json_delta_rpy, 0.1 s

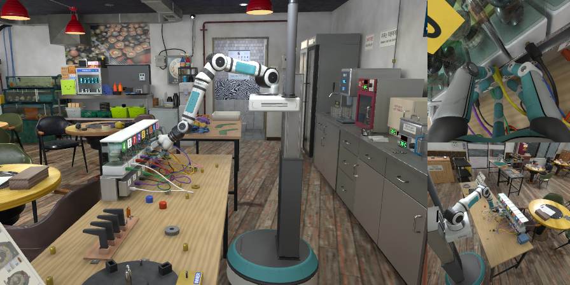R 720 299 968, 80 3 -60, -60 -2 -80, 33, tips 0 -25 147, 24 -8 146, 15 20 146, -15 20 146, -24 -8 147. Base. Camera 137 2084 1418, 12 -97 -21, -99 -12 -1

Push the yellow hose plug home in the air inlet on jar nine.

{"arm": {"grip": 0.20, "index": {"index_x": -4.4, "index_y": 1.5, "index_z": 0.0}, "middle": {"middle_x": -3.1, "middle_y": -3.7, "middle_z": 0.6}, "ring": {"ring_x": 2.8, "ring_y": -4.2, "ring_z": -0.4}, "little": {"little_x": 4.5, "little_y": 1.5, "little_z": -0.2}}}
